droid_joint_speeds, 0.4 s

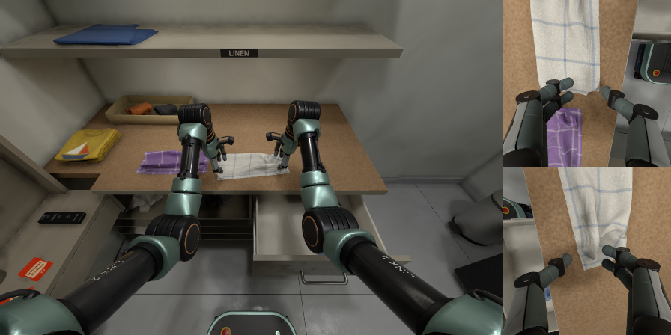R joints 45 -12 71 1 -107 8, 645 -106 874, 14 18 -97, 99 -2 14, 44, tips 0 -31 145, 12 30 146, -12 30 147. L joints 41 -11 78 1 -111 8, 625 119 874, 14 -17 -98, -99 -2 -13, 40, tips 0 29 145, 12 -28 146, -12 -28 147. Torso joints 642. Base. Head 0 48. Camera 134 0 1402, 67 0 -74, 0 -100 0

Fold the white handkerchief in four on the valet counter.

[0.00, -0.02, -0.06, -0.07, 0.02, -0.01, 0.70, 0.000, 0.006, 0.000, 0.000, -0.005, 0.000, 0.000, -0.005, 0.000, 0.00, -0.01, -0.06, -0.07, 0.02, -0.02, 0.72, 0.000, -0.008, -0.001, 0.000, 0.005, 0.000, 0.000, 0.008, 0.000, 0.000, 0.000, 0.000, 0.000, 0.00, 0.00]
